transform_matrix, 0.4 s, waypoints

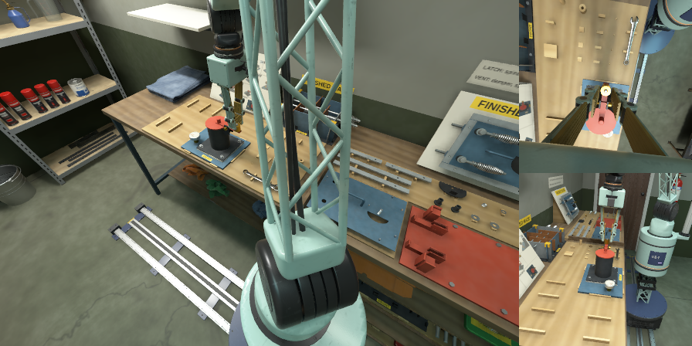R 491 -390 196, 0 0 -100, 0 100 0, 31. Base. Camera 24 144 678, 37 -56 -74, -83 -55 0
matrix: -1.000 -0.002 0.001 0.491 -0.002 1.000 0.000 -0.390 -0.001 0.000 -1.000 0.196; gripper: 0.031
base: 0.000 0.000 0.000

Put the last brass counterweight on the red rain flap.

matrix: -1.000 -0.002 -0.004 0.491 -0.002 1.000 -0.004 -0.390 0.004 -0.004 -1.000 0.207; gripper: 0.036
